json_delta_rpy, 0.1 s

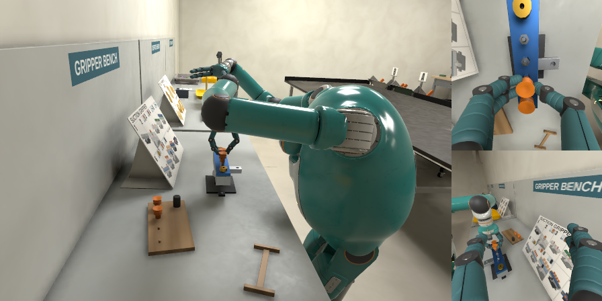R 522 -285 377, 24 96 -13, 97 -24 3, 126, tips 0 -75 146, 12 74 147, -12 74 147. L 397 -21 151, 2 4 -100, -99 -16 -3, 17, tips 0 17 144, 12 -15 146, -12 -17 146. Base. Camera 222 1000 536, 15 -93 -35, -98 -18 5

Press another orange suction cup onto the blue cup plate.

{"left": {"position": {"x": -0.5, "y": 0.0, "z": 4.3}, "grip": 0.02}}
